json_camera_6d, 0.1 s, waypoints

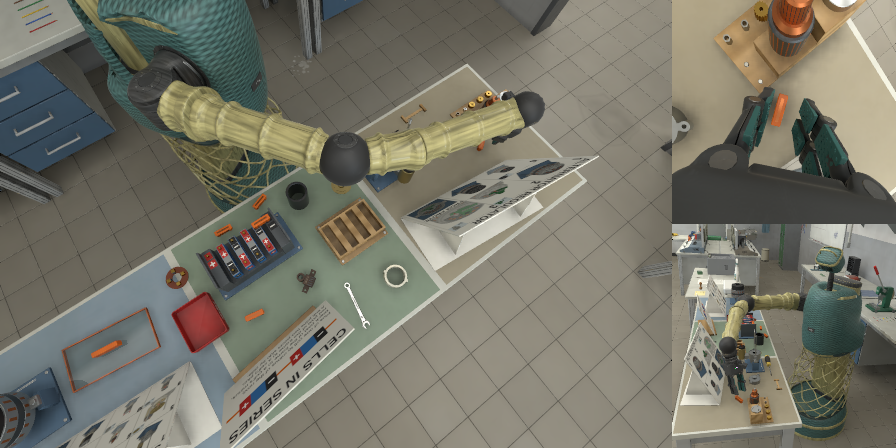R 495 -290 1027, 11 -3 99, 94 33 -10, 36. Base. Camera 960, 1 -30 -95
{"arm": {"position": [0.495, -0.290, 1.027], "rotation": [0.321, -0.945, -0.064, 0.940, 0.326, -0.098], "gripper": 0.036}, "base": [0.000, 0.000, 0.000]}

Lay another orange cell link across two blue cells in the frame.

{"arm": {"position": [0.495, -0.286, 1.030], "rotation": [0.321, -0.945, -0.064, 0.940, 0.326, -0.098], "gripper": 0.036}, "base": [0.000, 0.000, 0.001]}
